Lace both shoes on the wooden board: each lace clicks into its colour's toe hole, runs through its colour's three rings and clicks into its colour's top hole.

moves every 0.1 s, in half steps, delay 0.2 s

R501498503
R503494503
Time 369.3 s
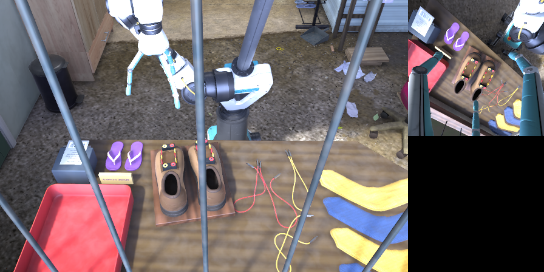C546 R463673471500600500599500513175t500404700i583548700m417548700e434643545

R502488505e498494499
R502480507e497484503
R501470509497500501500e496474505
R501460509e494464504
R502452507e495454502
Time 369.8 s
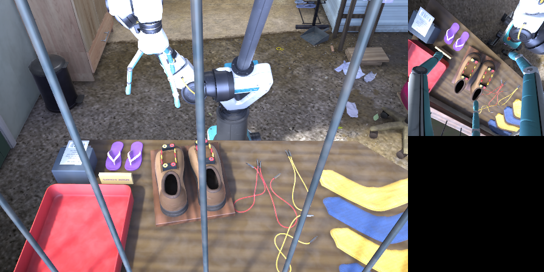C546 R463671472500600500599500513175t500404700i583548700m417548700e435641546

R502444505e497446503
R502436507498500499500e497442501
R502432505e498440499
R502436505e498440499
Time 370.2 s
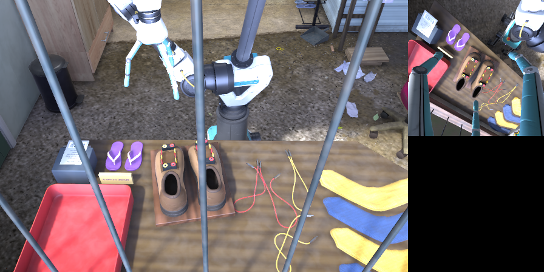C546 R463662473500600499599500513175t500404700i583548700m417548700e435632548

R503438503e499440497
R503442503e496442499
R503442503e496444499
R501442503e496444499
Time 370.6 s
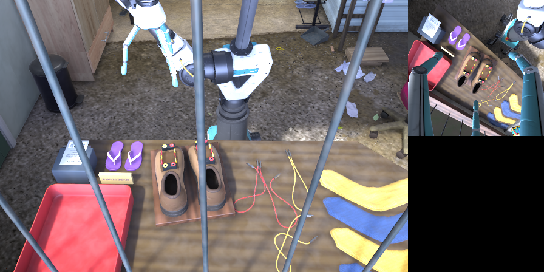C546 R463652474500600499599500513175t500404700i583548700m417548700e435622548

R501446503e494446498
R502444501e496446499
R504446501e494446498
R504444501e497446497
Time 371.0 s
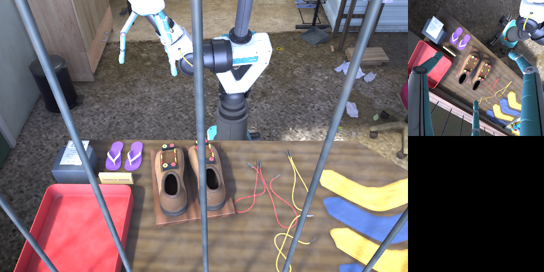C546 R463643474500600499599500513175t500404700i583548700m417548700e435612549

R504446501e497448497
R502446501e497450497
R502448501e495450496
R502448501e495450496
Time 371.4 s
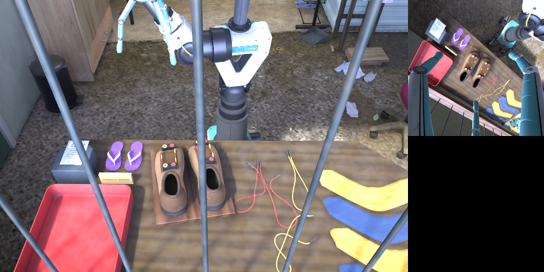C546 R463634474500600499599500513175t500404700i583548700m417548700e436603549

R502448501e495450496
R502444501e498450495
R504446501e498450495
R504446501500500500500e498450495
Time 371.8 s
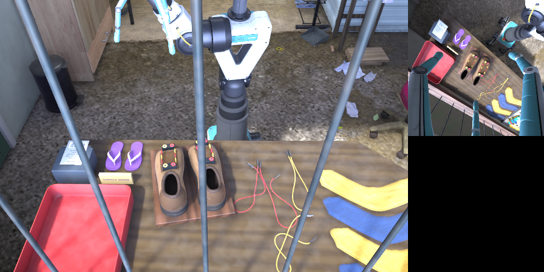C546 R463625473500600499599500513175t500404700i583548700m417548700e436594549

R504448501e495450496
R502448501e496450494
R502446501e496450494
R502446501e496450494
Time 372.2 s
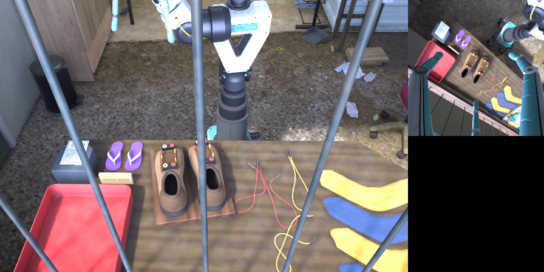C546 R463616473500600499599500513175t500404700i583548700m417548700e436585548

R504446501e496450494
R504448501e496450494
R504446500500500500500e498450493
R503448499e497452492
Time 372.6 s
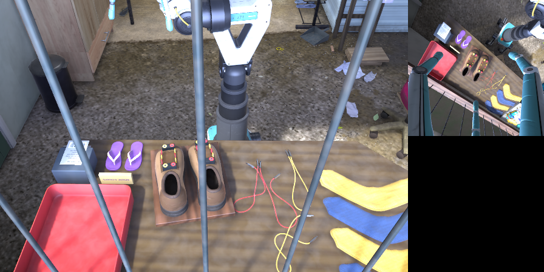C546 R463608473500600499599500513175t500404700i583548700m417548700e436576548

R503446499e498452493
R502448501e496454494
R504448501e498454495
R504452501e496454494
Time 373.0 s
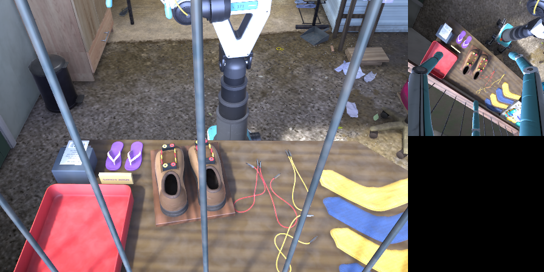C546 R463599472500600500599500513175t500404700i583548700m417548700e437567547

R504450501500500500500e496454494
R502452501e495454496
R502456501e493454497
R504464501e490458498
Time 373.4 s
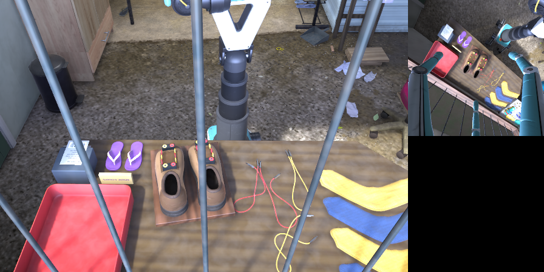C546 R463591472500600500599500513175t500404700i583548700m417548700e437559547

R503472503e490470498
R503482503e493484497
Re495494496
hold
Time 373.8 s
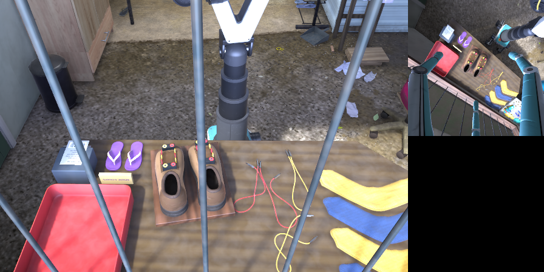C546 R463586472500600500599500513175t500404700i583548700m417548700e436553547

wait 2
R500496504
R493502506
R477516508497504497500
R456532513495506492500
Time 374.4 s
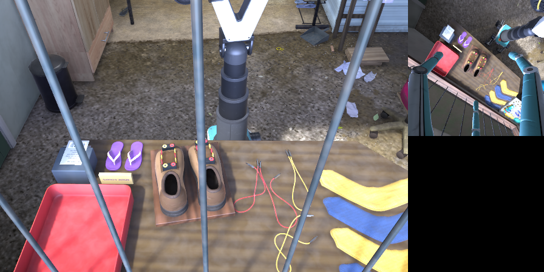C546 R463585471500600500599500513175t500404700i583548700m417548700e436553547

R440552517493508484500e423542543
R429574522493508480500e408558554
R433596523490508475500e397574561
R448614523489506472500e389594560
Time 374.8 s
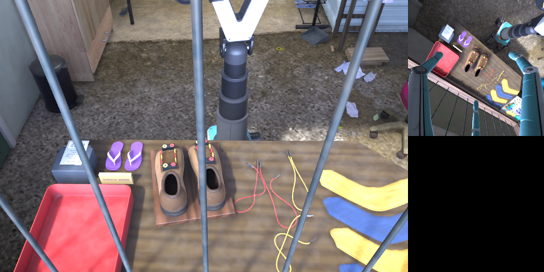C546 R456592473506600497599495510175t500404700i583548700m417548700e425559554

R472626521491502469500e389610554
R501632520489496468500e395622543
R530628518490492466500e406628532
R555616519491488469500e420626518
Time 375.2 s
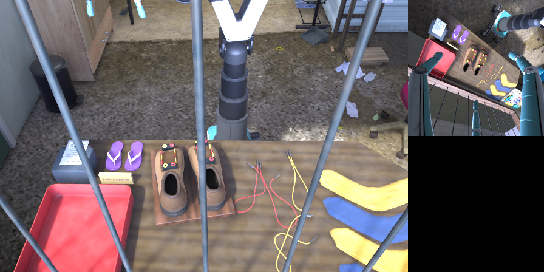C546 R448611476522597491597479507175t500404700i583548700m417548700e407575563

R570598519493486469500e435618507
R573578517493486474500
R567556515493488478500
R551534511495492485500
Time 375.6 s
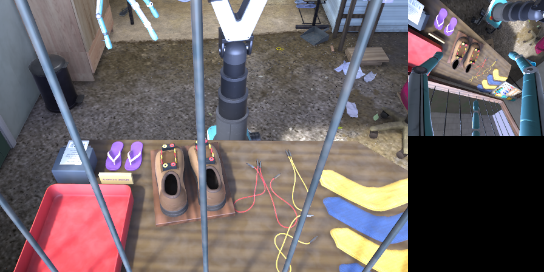C546 R457630478540591488591462515175t500404700i583548700m417548700e395594565

R531516508
hold
hold
hold
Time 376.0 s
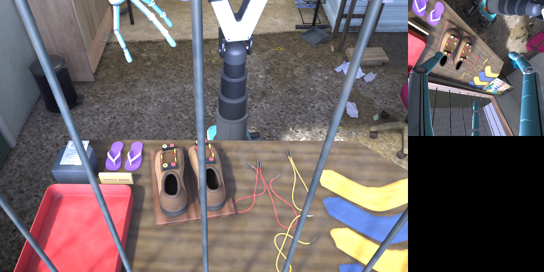C546 R465636480548587488587455520175t500404700i583548700m417548700e393600564

hold
hold
hold
R505494504
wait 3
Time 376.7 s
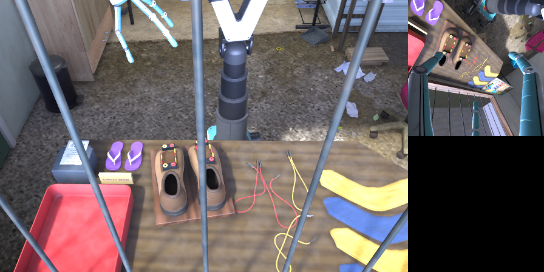C546 R465636480548587488587454520175t500404700i583548700m417548700e393600564

hold
R501498503
R500502500
R496510499501500498500
R493520495501500496500
R491532490502500494500e483554489
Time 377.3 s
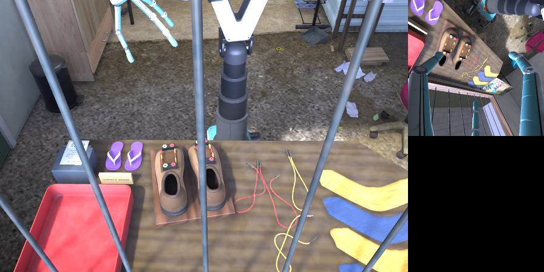C546 R465637480549587488587454520175t500404700i583548700m417548700e392601564

R491544486503500493500e479572481
R494554483504500491500e480584473
R498568478505500491500e481596465
R508578475507498492500e486598458
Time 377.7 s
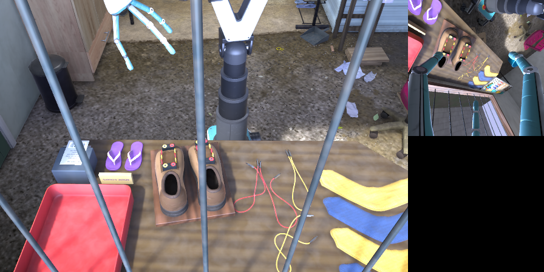C546 R463643478552585490585450519175t500404700i583548700m417548700e390611562

R522586470507494492500e492604443
R538594468509490493500
R557598464508486495500e509602422
R574600464508484497500e521592412
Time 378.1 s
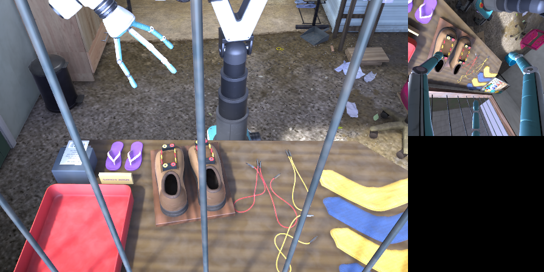C546 R466658473557582495581445519175t500404700i583548700m417548700e388629552

R593600465506480500500e534588402
R611596468507476505500e544578393
R625592471505472510500e560570379
R636586476501468513500e569554377
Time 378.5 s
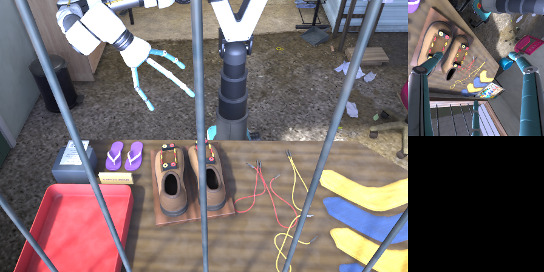C546 R480675468558581505578443525175t500404700i583548700m417548700e394645535

R643576480497466518500e581542375
R642568487494464521500e588526378
R640560492491464524500e595514382
R634552496487464527500e602496387
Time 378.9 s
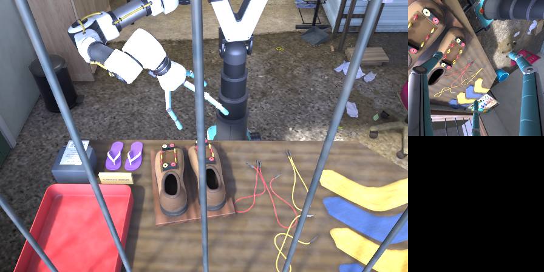C546 R502689465548586516577450540175t500404700i583548700m417548700e408653513

R625546499485466528500e603482396
R612538498482468530500e603472407
R599532500480470531500e600466419
R586526499480472531500e596460430
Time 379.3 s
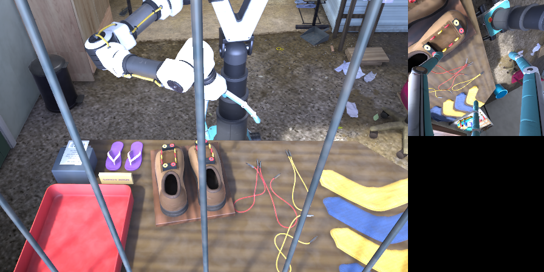C546 R522699464530594517573466559175t500404700i583548700m417548700e426651494

R573520500478474528500e589460442
R559516497479476526500e578460453
R546512497481480522500e563462464
R537508497484484519500e558466471
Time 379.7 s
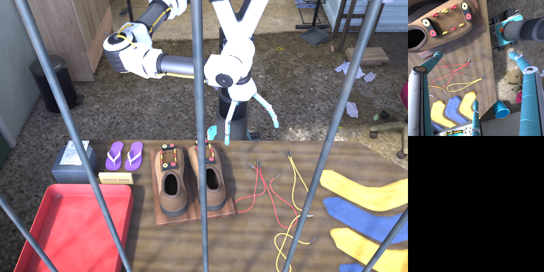C546 R534703463511599509567486573175t500404700i583548700m417548700e442645484

R529504498488488515500e540474481
R520502499489492511500
R511500500
hold
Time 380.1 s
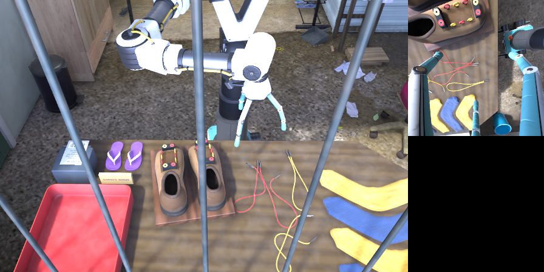C546 R538705462501600501561498579175t500404700i583548700m417548700e451640479

hold
hold
hold
hold
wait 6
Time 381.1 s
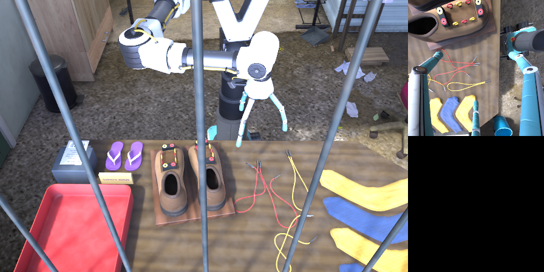C546 R538705461500600500561500579175t500405699i582547700m418547700e452639479

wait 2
Rt500504499i497498499m503498499
Rt500508501i492495502m508495502
Rt500524506i479488506m521488506
Rt500524505i479488505m521488505
Rt500524504i479488504m521488504
Rt500524502i479488502m521488502
Rt500524501i479488501m521488501
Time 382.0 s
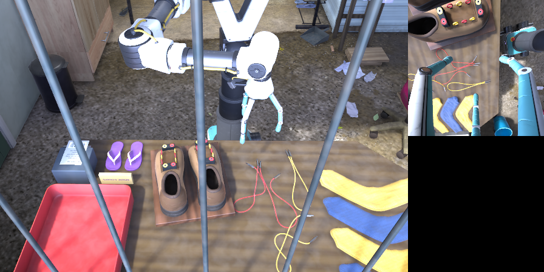C546 R538705461500600500561500579121t500433705i558533705m442533705e452639479

Rt500524500i479488500m521488500
Rt500522498i479488498m521488498
Rt500517497i484491497m516491497
Rt500512497i489494497m511494497
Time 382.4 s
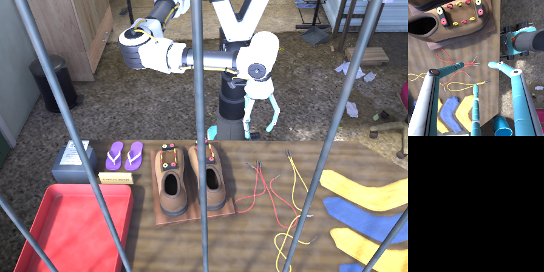C546 R538705461500600500561500579058t500466706i531518706m469518706e452639479

Rt500509496i492496496m508496496
Rt500507496i493496496m507496496
hold
R501504503t500482486i515508484m485508484
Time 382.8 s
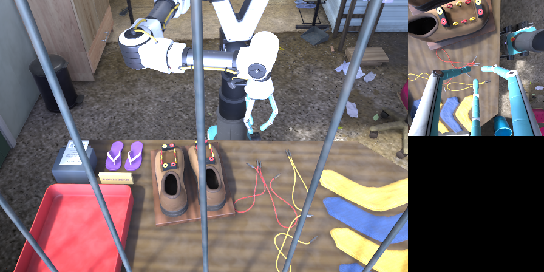C546 R538705461500600500561500579026t500481700i517510700m483510700e452639479

R501514503t500487470i511506470m489506470
R501536503t500493472i508504472m492504472
R503560503t500506483i497498484m503498484
R504584501t500510496i492496496m508496496
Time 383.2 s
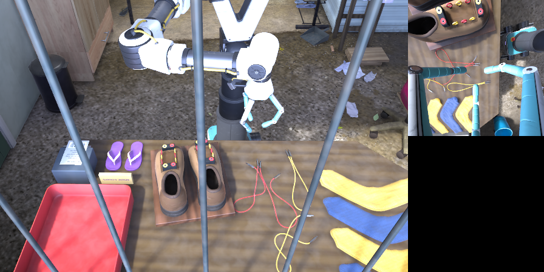C546 R538707461500600500561500579046t500470672i525514672m475514672e452640479

R504602501t500510499i491495499m509495499
R501614503t500502499i497499499m503499499
R501620503t500509495i490494494m511494494
R501616503t500504500i497498500m503498500
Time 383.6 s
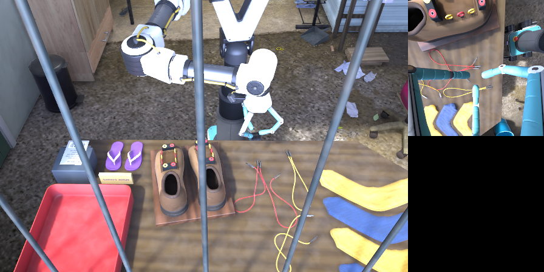C546 R539723461500600500561500579027t500480667i517510667m483510667e452648480

R503610503t500506498i493496497m507496497
R503590503t500498503i502501503m497501503
R503566503t500499502m498501502
R501538503
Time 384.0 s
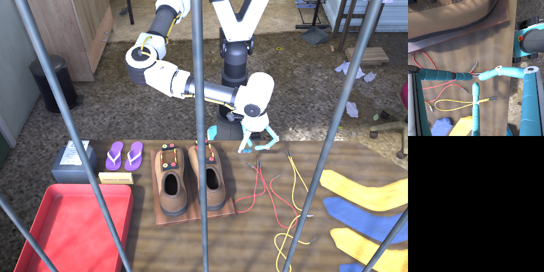C546 R539742461500600500561500579014t500485665i511506665m489506665e453658482

hold
hold
hold
hold
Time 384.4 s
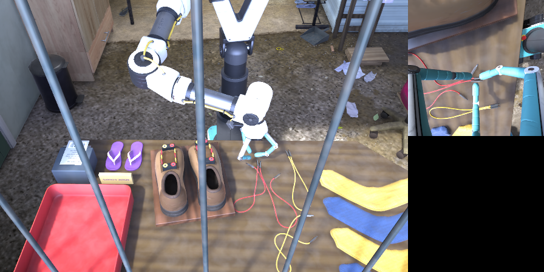C546 R539747461500600500561500579018t500484668i514508667m487508667e454660482

R502508501
R503522499e504504500
R503542499500502500500
R503556497
R503556499
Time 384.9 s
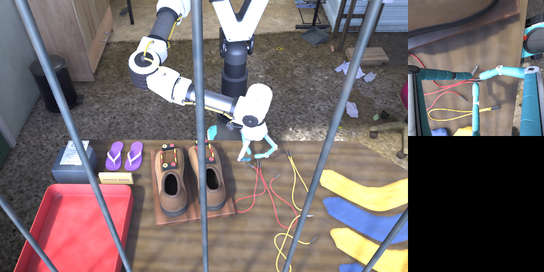C546 R539751461500600500561500579018t500484668i514508667m487508667e454661482

R502546501500502500500
R501532503
R502522501
hold
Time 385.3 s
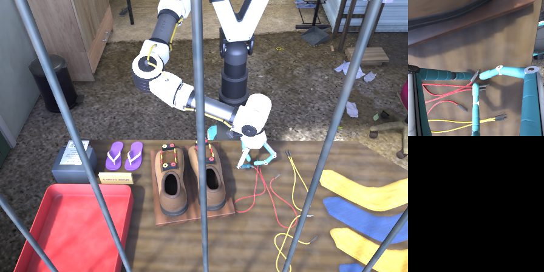C546 R539759461500600500562500578018t500484668i514508667m487508667e456665483

R501510503
Rm497501504
Rm497502505
Rm496502506
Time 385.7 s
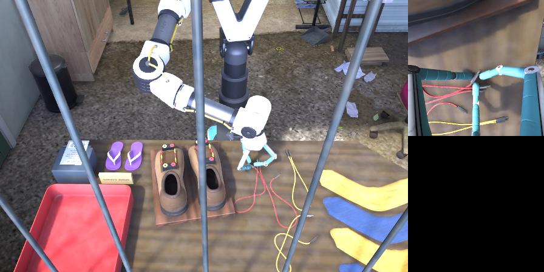C546 R540760460501600500562499578017t500484668i514508667m489507664e456665483

hold
Rt500505500i496498500m501499504
hold
Rt500505500i496498500m502499503
Rt500502500i496498500m501500504
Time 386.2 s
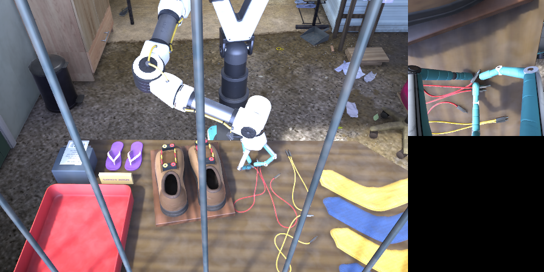C546 R539760460501600500562499578009t500488668i511506667m492504664e456665483

Rt500500499i496498500m501499504
Rt500499500i496497500m501499503
R499504504i496497500m502499503
Ri496497500m502499503
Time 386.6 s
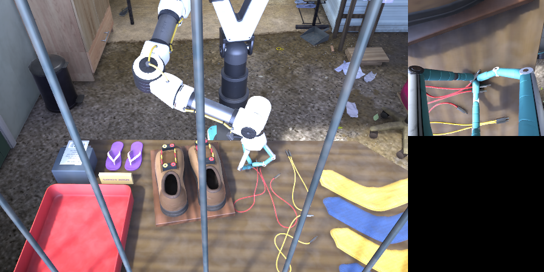C546 R539760460501600500562499578005t500488668i506504667m494503665e456665483

hold
Rm503499502
Ri498499499m500501502
Rt500504498i495498497m502499500
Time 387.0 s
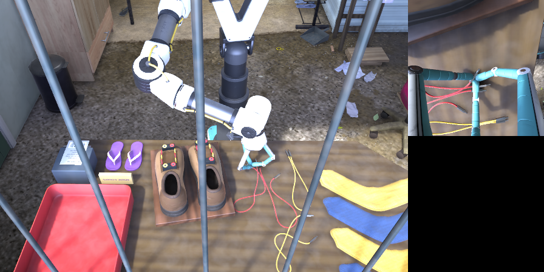C546 R540760460501600500562499578004t500487668i505503669m495502666e456665483

Rt500505497i494497496m503498499
hold
hold
hold
hold
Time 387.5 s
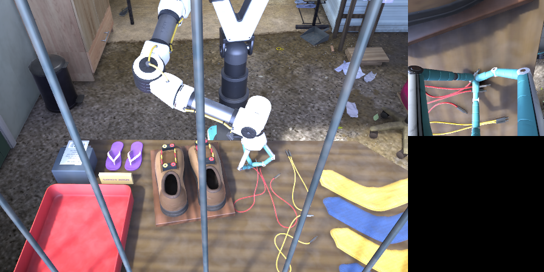C546 R539760460501600500562499578002t500488667i505503668m495503665e456665483

hold
hold
hold
R495504507501504503500
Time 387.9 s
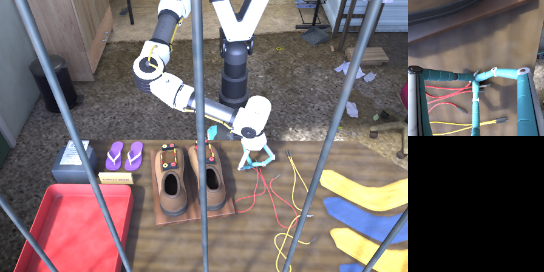C546 R539760460501600500562499578002t500489667i505503668m495503665e456665483

R490500513501508503500
R485498527501514503500
R482498540499518502500
R482498551499522502500
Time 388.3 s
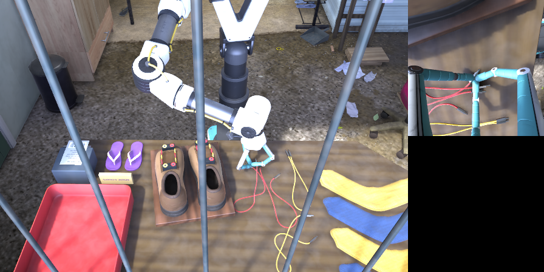C546 R538760462500600500565500576002t500489666i504503668m494503666e455665484

R482498557500524500500
R485498556500522500500
R487500551500518500500m505498497
R490500537502514501500
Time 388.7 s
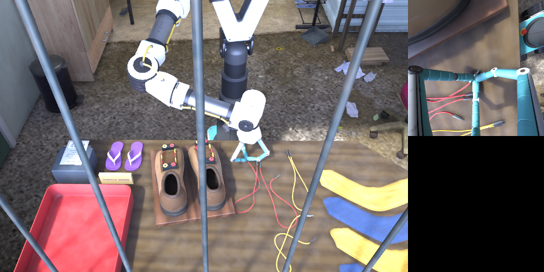C546 R535760470500600500574500567002t500489666i504503668m494503667e450666486

R496500522502508501500
Rm504498498
hold
hold
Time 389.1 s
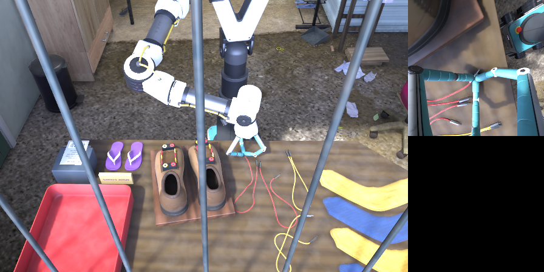C546 R534760475500600500578500562002t500489666i504503668m495503666e448667487

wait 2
Rt500502500i496497497m503498499
Rt500501500i499499499m501499500
Rt500499500i501500500m499500500
Rt500499500i501501500m499501500
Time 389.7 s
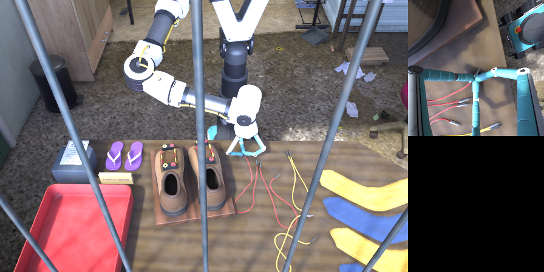C546 R533760475500600500578500562002t500489666i504503668m495503667e448667487

Rt500498500i502501500m498501500
Rt500497500i502501500m498501500
Rt500494500i506503500m494503500
Rt500494500i508504499m494503500
